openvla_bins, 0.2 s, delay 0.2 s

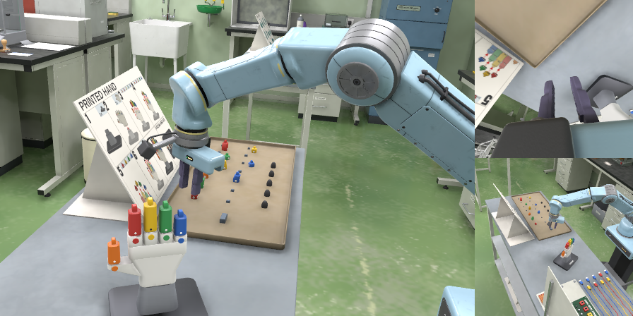R -103 49 936, -14 90 41, 75 36 -56, 24. Base. Camera 1430, 7 -93 -37

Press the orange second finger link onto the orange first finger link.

125 130 169 131 96 118 85 128 128 128
